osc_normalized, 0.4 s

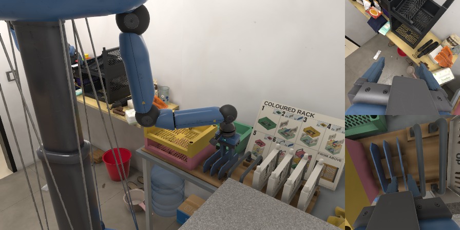R 205 -573 910, 15 -7 -99, -45 -90 -1, 28. L 591 361 1172, 64 9 -76, 14 -99 0, 94. Base. Camera -852 -557 1624, 87 19 -45, 21 -98 0

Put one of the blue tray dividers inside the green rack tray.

[-0.012, -0.005, -0.014, 0.000, 0.000, 0.000, 0.41, 0.000, 0.000, 0.000, 0.000, 0.000, 0.000, -1.00, 0.000, 0.000, 0.000]
